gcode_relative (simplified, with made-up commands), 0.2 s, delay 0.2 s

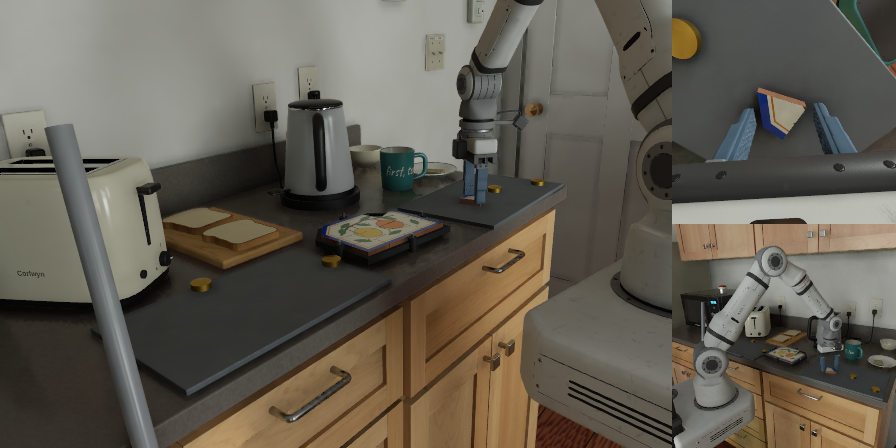R 535 -199 30, 0 0 -100, -84 54 0, 57. Base. Camera -167 722 351, 75 -59 -32, -63 -78 -4

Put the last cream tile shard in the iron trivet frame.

G91 G1 X-0.1 Y-0.8 Z-0.5 A0.0 B0.0 C0.0 S38.2
